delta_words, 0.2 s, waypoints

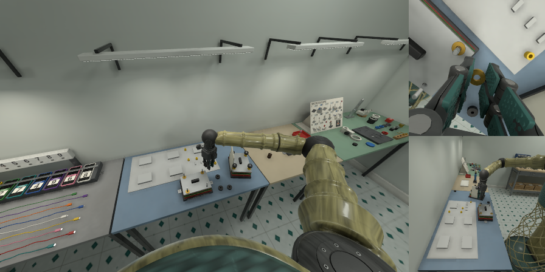R 27 693 555, 0 100 2, 71 -1 71, 19. Base. Camera 830, 0 64 77, 100 0 0

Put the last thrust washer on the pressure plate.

R left 7 up 4 near 50 tipnear 1 ccw 8 close 10 B500500500
